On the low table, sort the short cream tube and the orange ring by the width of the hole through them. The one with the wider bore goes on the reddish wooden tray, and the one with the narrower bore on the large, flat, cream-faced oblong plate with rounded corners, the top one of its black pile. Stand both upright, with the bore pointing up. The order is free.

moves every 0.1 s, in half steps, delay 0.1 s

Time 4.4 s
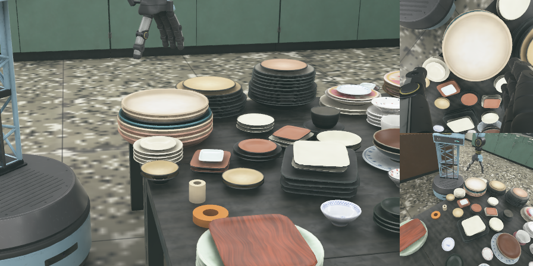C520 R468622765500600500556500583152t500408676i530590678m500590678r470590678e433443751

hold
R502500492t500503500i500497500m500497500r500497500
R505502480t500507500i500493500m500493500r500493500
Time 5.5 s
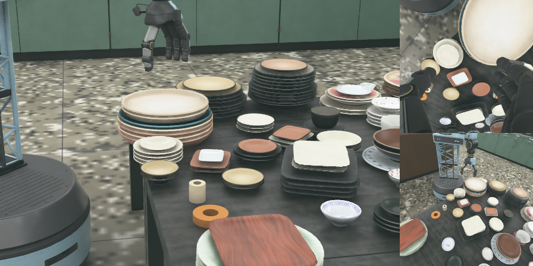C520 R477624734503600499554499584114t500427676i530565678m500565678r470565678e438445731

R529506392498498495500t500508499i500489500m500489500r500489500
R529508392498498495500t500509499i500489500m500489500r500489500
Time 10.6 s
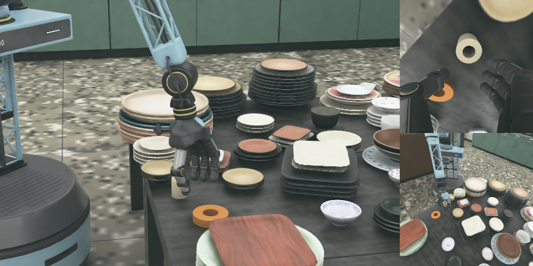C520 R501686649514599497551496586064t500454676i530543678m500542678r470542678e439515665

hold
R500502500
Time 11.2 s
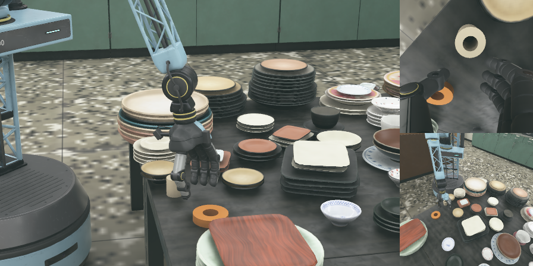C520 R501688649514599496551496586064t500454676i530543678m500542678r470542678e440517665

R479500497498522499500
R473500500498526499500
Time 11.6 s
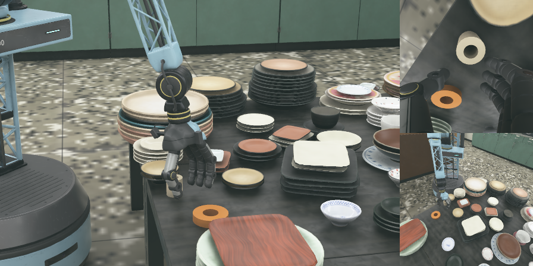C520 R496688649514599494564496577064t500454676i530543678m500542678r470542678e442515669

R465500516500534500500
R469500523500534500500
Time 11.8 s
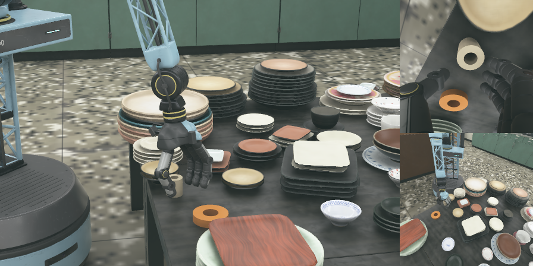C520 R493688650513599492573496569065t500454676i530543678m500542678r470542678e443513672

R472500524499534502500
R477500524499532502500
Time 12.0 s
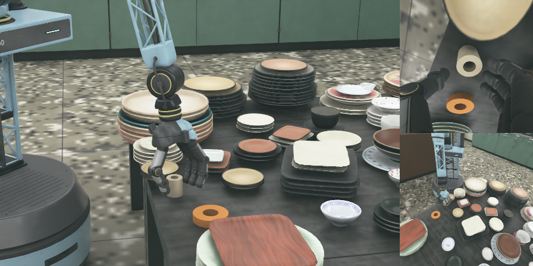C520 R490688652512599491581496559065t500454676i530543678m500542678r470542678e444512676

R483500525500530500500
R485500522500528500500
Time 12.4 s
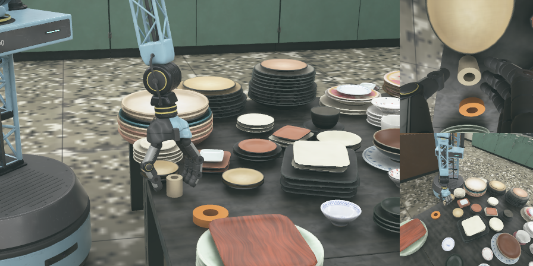C520 R486688657510599489591496540065t500454676i530543678m500542678r470542678e448510685

R497502505500512500500
R499500502
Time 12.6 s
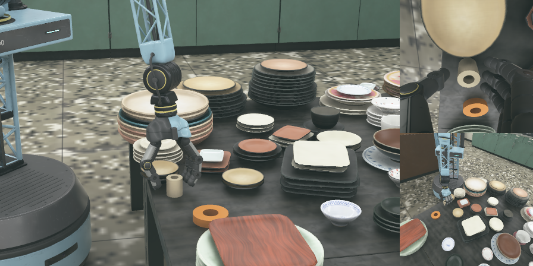C520 R486688658509599488594495534065t500454676i530543678m500542678r470542678e449510687

hold
hold
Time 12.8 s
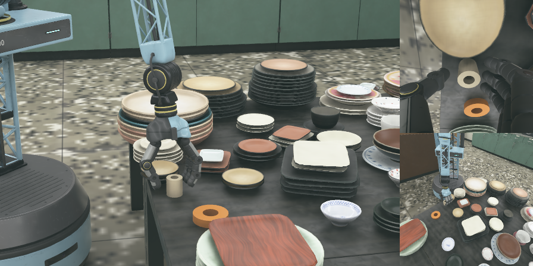C520 R486688658509599488594496533065t500454676i530543678m500542678r470542678e449510688

Rt500502500i500498500m500498500r500498500
Rt500505500i500494500m500495500r500495500
Rt500509500i500491500m500491500r500491500
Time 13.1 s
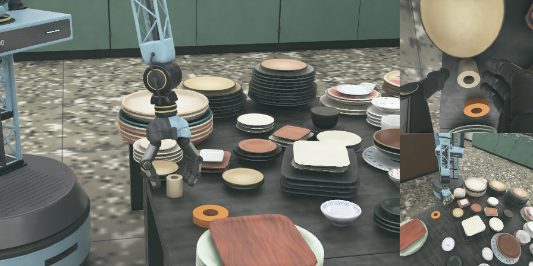C520 R486688658509599488594496534063t500455676i530542678m500542678r470542678e449510688

Rt500511500i500489500m500489500r500489500
Rt500512500i500489500m500488500r500488500
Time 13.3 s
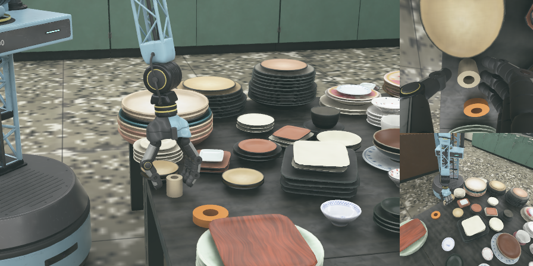C520 R486688658509599488594496534054t500460676i530536678m500537678r470537678e449510688

Rt500512500i500488500m500501500r500488500
Rt500510500i500494500m500503500r500495500
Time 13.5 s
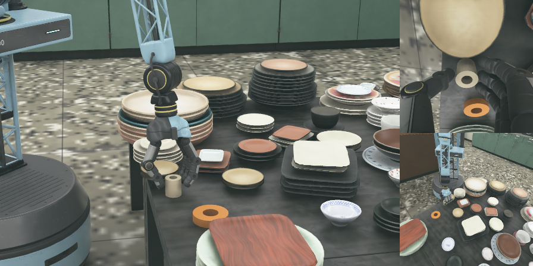C520 R486688658509599488594496534041t500466676i530530678m500531678r470529678e449510688

Rt500499500i500495500r500495500
Rt500503498i500499499m500491498r500499499
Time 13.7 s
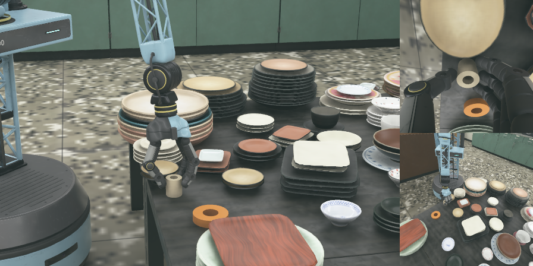C520 R486688658509599488594496534041t500471676i530525678m500535678r470525678e449510688

Rt500508497i500496498m500486497r500496498
Rt500516495i500494498r500494498
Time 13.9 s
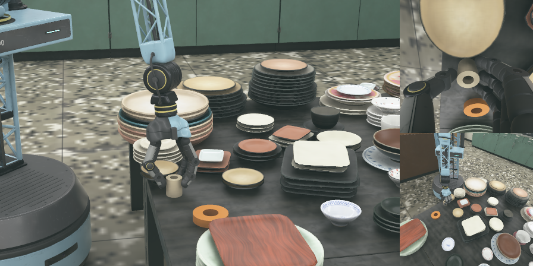C520 R486688658509599488594496534040t500470676i530524678m500533678r470524678e449510688

R500500500i500495498m500489498
R500498500t500515495i500495499m500487498r500496499
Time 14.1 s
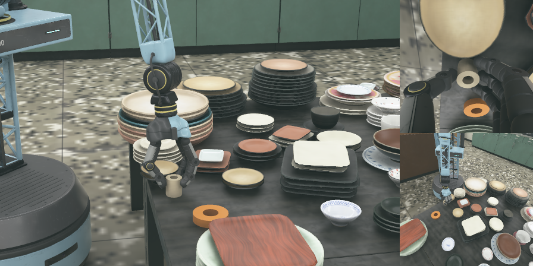C520 R486688658509599488594496534038t500472675i530521677m500533678r470521676e449510688

R500488500m500484497r500497499
R500474500t500513496m500482496r500497499
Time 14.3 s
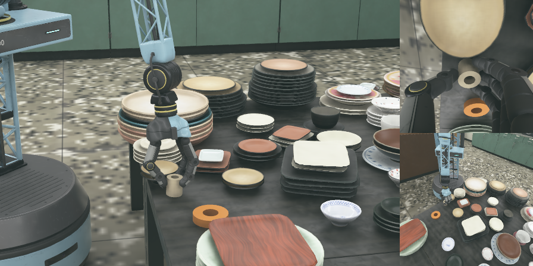C520 R486688658509599488594496534038t500474675i530518676m500535679r470519676e449510688

R502448501i500498500r500496499
R506424501
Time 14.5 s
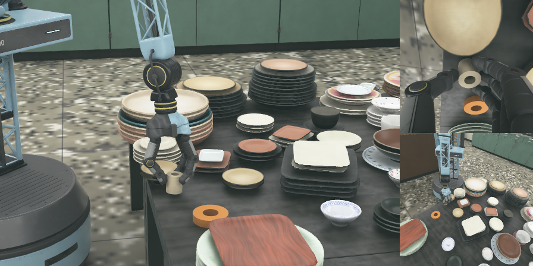C520 R486685658509599488594496534038t500474675i530517676m500535679r470519676e448508688

R516406503499498502500
R528400507501494503500
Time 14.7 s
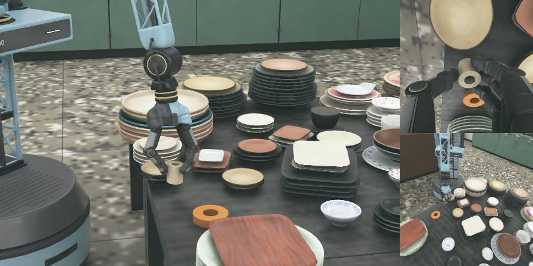C520 R486676658509599488594495534038t500474675i530516676m500535679r470519676e445502690

R548406510502486501500
R567416513500478500500
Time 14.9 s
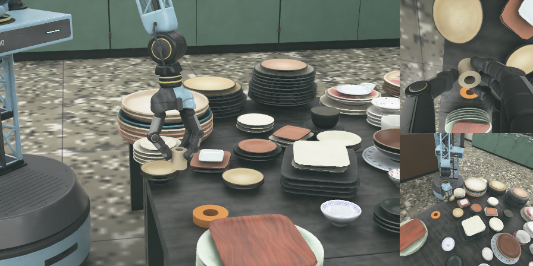C520 R490666660509599488593496536037t500474675i530516676m500535679r470518676e441495692

R585438517500472500500
R596458523500468500500
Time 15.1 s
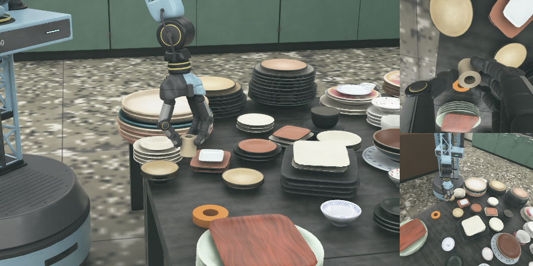C520 R497658661510599489589496545037t500474675i530516676m500535679r470518676e437491693

R601480521503466499500
R603492522503464499500
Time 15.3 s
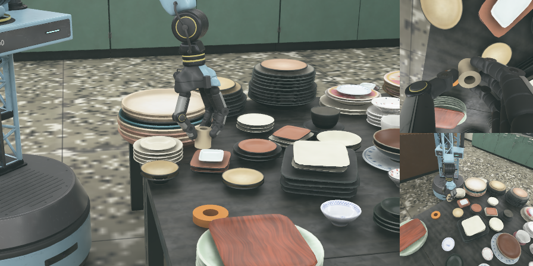C520 R507654663511599490584496555037t500474675i530516676m500535679r470518676e437491693

R599498520501462498500
R597500521501462498500
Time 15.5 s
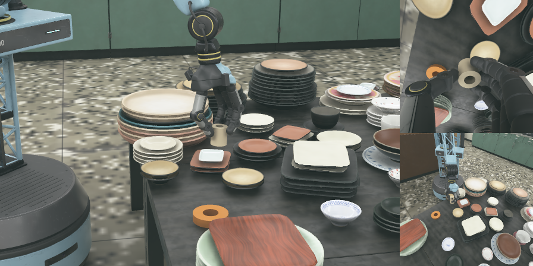C520 R518654666512599493576496565037t500474675i530516676m500535679r470518676e439494691

R595500520501462498500
R596500518501464498500e530550488
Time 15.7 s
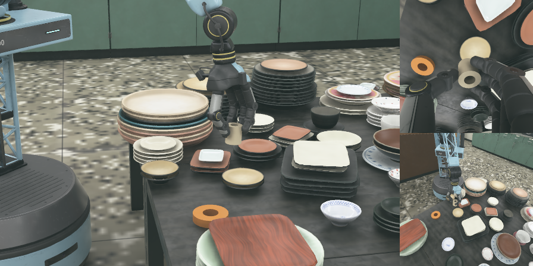C520 R528654668513599495566495575037t500474675i530516676m500535679r470518676e442499689

R597500521501464498500m500481495e532556489
R599500524501464498500
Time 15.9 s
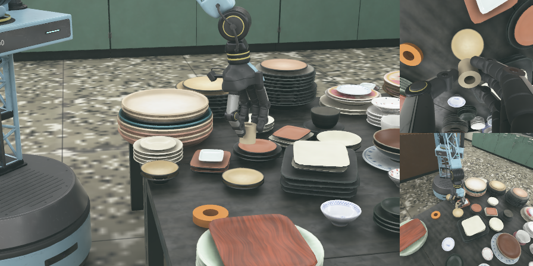C520 R538654670513599497556495583037t500474675i530516676m500535679r470518676e445504687

R601500521501464498500
R607498523502464496500
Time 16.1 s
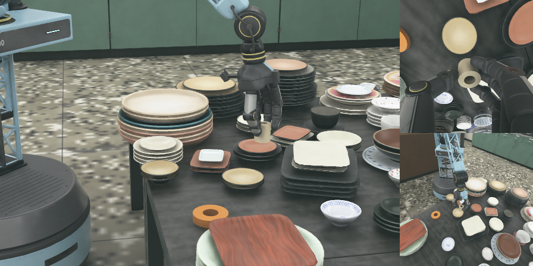C520 R548654673514599499545495589037t500474675i530516676m500535679r470518676e449511686

R608500524502468496500
R607502523499472497500
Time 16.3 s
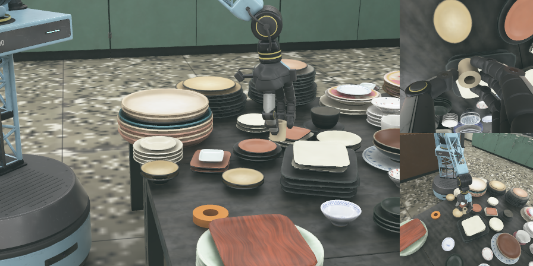C520 R559654675514599502533494594037t500474675i530516676m500535679r470518676e452519685

R599508522499480497500
R588514521499486497500
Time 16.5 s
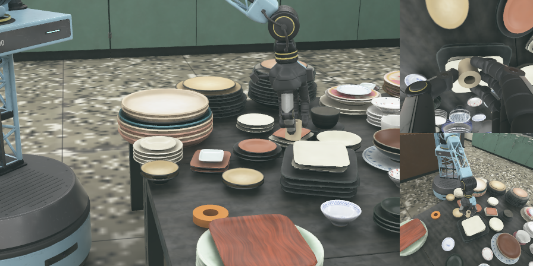C520 R570654678514599502524494597037t500474675i530516676m500535679r470518676e457529686

R571524515
R556532514
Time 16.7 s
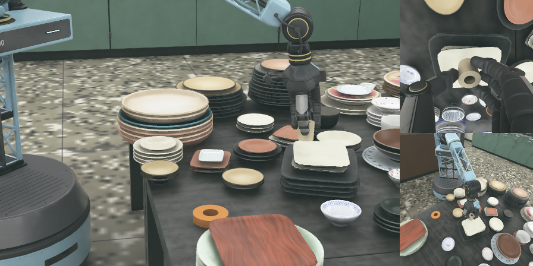C520 R578656680514599503520494598037t500474675i530516676m500535679r470518676e462540689

R537534507
R520530505
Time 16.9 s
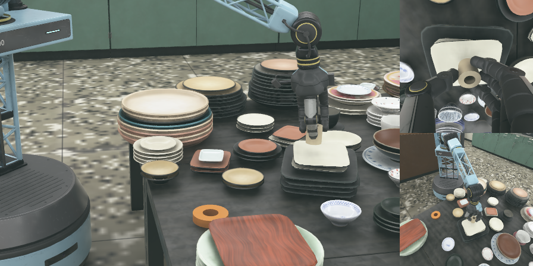C520 R583660681514599503520494598037t500474675i530516676m500535679r470518676e465550692

R506518501
hold
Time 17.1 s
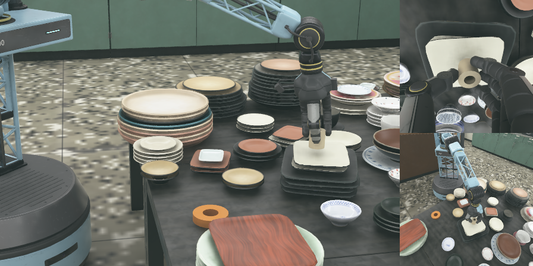C520 R585663681514599503520494598037t500474675i530516676m500535679r470518676e466556694

hold
hold
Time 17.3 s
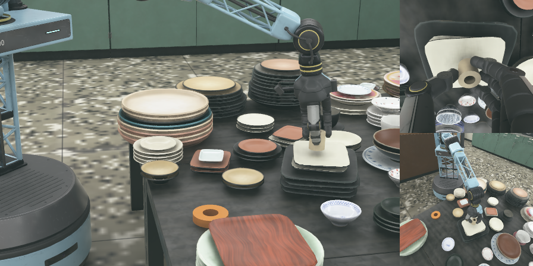C520 R585663681515599503520494598037t500474675i530516676m500535679r470518676e466556694

hold
R500500500
R500504500
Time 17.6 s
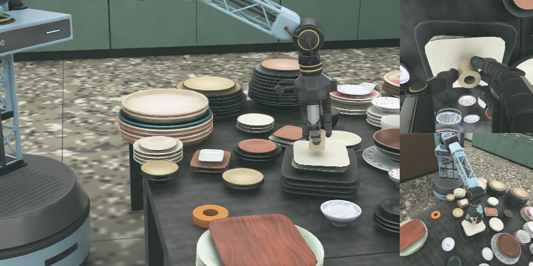C520 R585663681515599503520494598037t500474675i530516676m500535679r470518676e466556694

R500508500
R500510500
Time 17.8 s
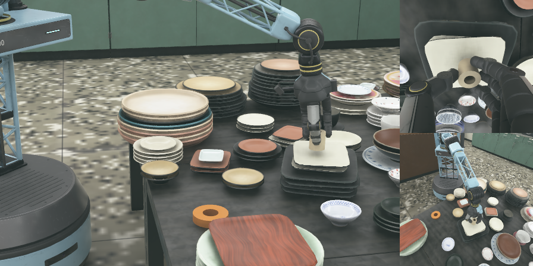C520 R585664681515599503520494598037t500474675i530516676m500535679r470518676e466556694

R500510500
R500512500
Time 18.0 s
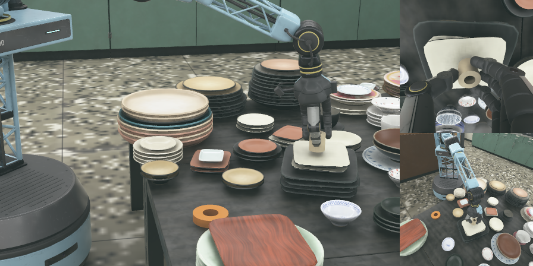C520 R585665681515599503520494598037t500474675i530516676m500535679r470518676e466557694

R500512500t500512497m500480495
R500512500500498500500
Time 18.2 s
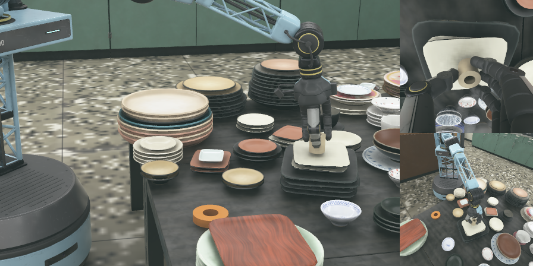C520 R585666681515599503520494598037t500474675i530516676m500535679r470518676e467558694

R500510500
R500498500500500500500
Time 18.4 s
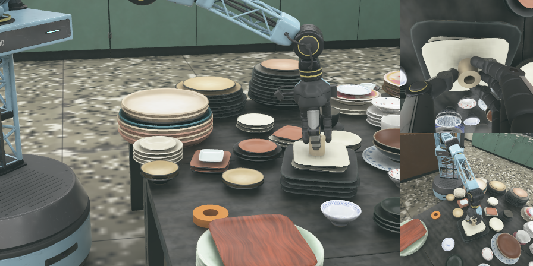C520 R585667681515599503519494598037t500473675i530516676m500534679r470518676e467560694

hold
hold
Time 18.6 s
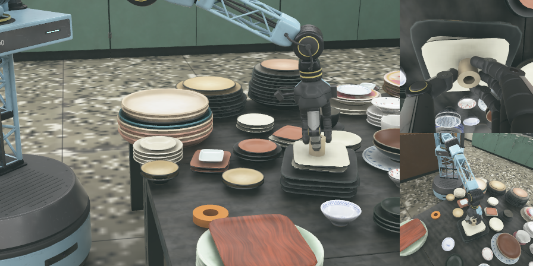C520 R585667681515599503519494598037t500473676i530516676m500534679r470518676e467560694

hold
hold
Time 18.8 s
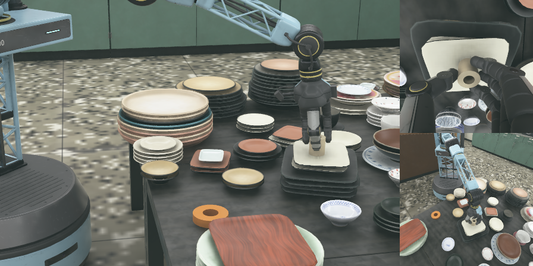C520 R585667681515599503519494598037t500473676i530516676m500534679r470518676e467560694

hold
Rm500482495r500499500
Rt500506498m500491498
Rt500499500m500500501r500500499
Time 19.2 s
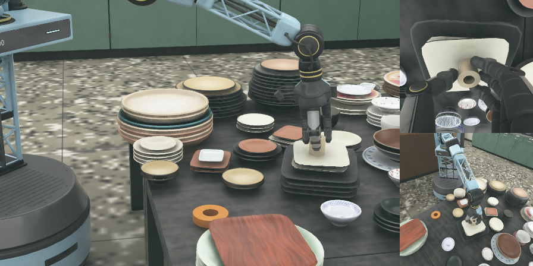C520 R585667681515599503519494598037t500473676i530516676m500534679r470518676e467560694

Ri500501500m500501500r500501500
R500496500t500499500
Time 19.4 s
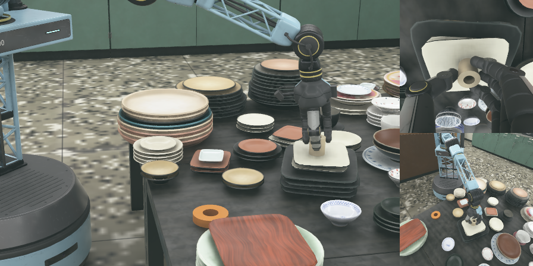C520 R585667681515599503519494598039t500472676i530516676m500535679r470518676e467560694

R500496500i500502500m500500499r500501500
R498492499t500499500i500503500m500501500r500502500
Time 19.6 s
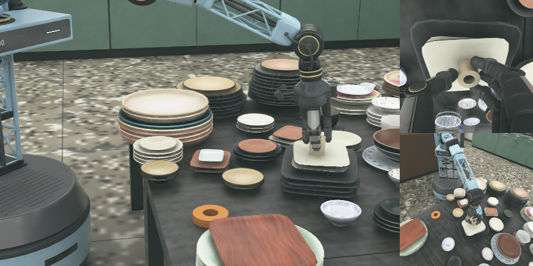C520 R585667681515599503519494598041t500471676i530516676m500536679r470519676e467560694

R497482501t500495500i500507501m500505500r500507501
R496468498t500490499i500515501m500508499r500514501
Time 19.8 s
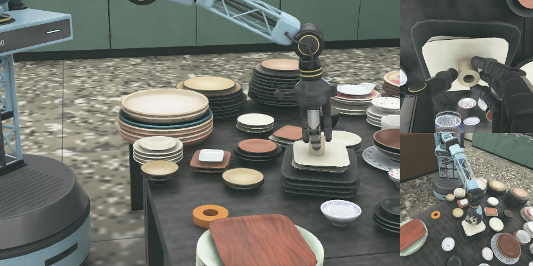C520 R585666681515599503519494598042t500471676i530517676m500536679r470519676e467559694

R489450490t500488500i500518502m500510499r500517501
R475436479t500488500i500519501m500510499r500517501
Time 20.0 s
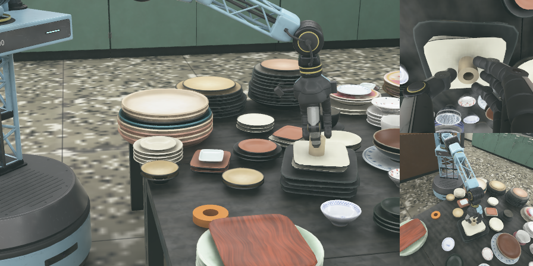C520 R585663681515599503519494598049t500467676i530523677m500540679r470525677e466556694

R449442459500502500500t500488500i500516501m500510500r500515501
R425466443500506500500t500488500i500514500m500510500r500513500
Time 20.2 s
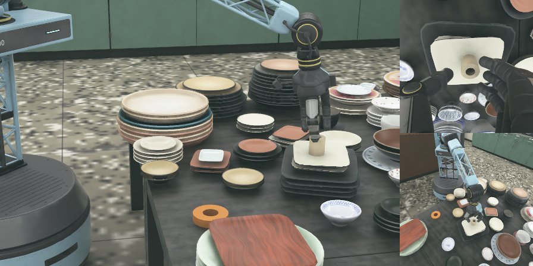C520 R583657679515599503519494598062t500460676i530535678m500546678r470536677e464549691

R412494430502510501500t500488500i500513500m500511500r500512500
R410510429502512501500t500488500i500512500m500511500r500512500
